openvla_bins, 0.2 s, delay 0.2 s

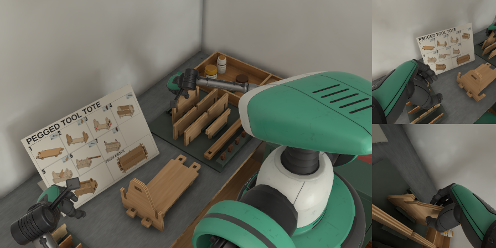R -16 -119 1541, 30 35 89, -79 -43 44, 28, tips 15 25 124, 21 68 125, 4 68 125, -13 69 122, -28 71 109. L -273 206 952, 39 41 83, 63 54 -56, 34, tips 15 -23 124, 21 -71 125, 4 -71 125, -12 -72 122, -27 -74 109. Base. Camera 1131, 0 -71 -70

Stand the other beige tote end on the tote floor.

128 128 128 128 128 128 0 130 142 126 128 118 124 128 121 127 128 122 128 128 128 128 128 128 128 128 128 128 89 128 128 128 128 128 128 128 128 128 128 128 128 128 128 128 128 128 128
